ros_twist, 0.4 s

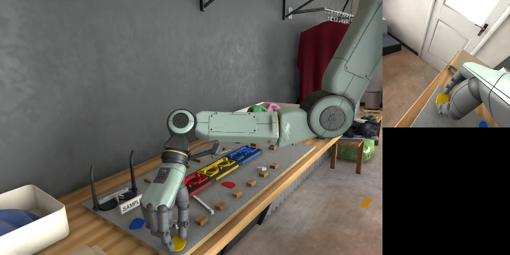R 247 508 35, -14 -6 -99, -47 88 1, 14, tips 19 32 149, 21 78 151, 8 53 85, -13 48 76. Base. Camera -265 715 436, 86 -44 -26, -47 -88 -5

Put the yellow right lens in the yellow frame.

twist: {linear: {x: 0.000, y: 0.000, z: 0.045}, angular: {x: 0.00, y: 0.00, z: 0.00}}
gripper: {position: 0.000}
thumb: {thumb_x: 0.000, thumb_y: 0.000, thumb_z: 0.000}
index: {index_x: 0.000, index_y: 0.000, index_z: 0.000}
middle: {middle_x: 0.000, middle_y: 0.000, middle_z: -0.014}
ring: {ring_x: 0.000, ring_y: 0.003, ring_z: -0.009}
cmd_vel: {linear: {x: 0.000, y: 0.000}, angular: {z: 0.000}}
